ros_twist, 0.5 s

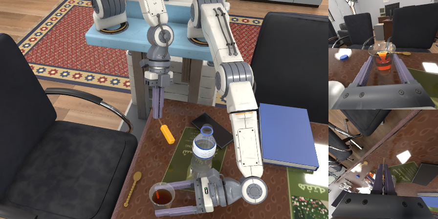R 631 88 857, 49 7 -87, -63 72 -29, 3. L 885 157 801, 25 -94 -21, -97 -26 0, 57. Camera 1204 247 1501, -67 -16 -72, -23 97 0

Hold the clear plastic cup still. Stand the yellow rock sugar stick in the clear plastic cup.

right_twist: {linear: {x: 0.072, y: -0.013, z: 0.062}, angular: {x: -0.39, y: -0.09, z: 0.58}}
right_gripper: {position: 0.000}
left_twist: {linear: {x: 0.000, y: 0.000, z: 0.000}, angular: {x: 0.00, y: 0.00, z: 0.00}}
left_gripper: {position: 0.056}
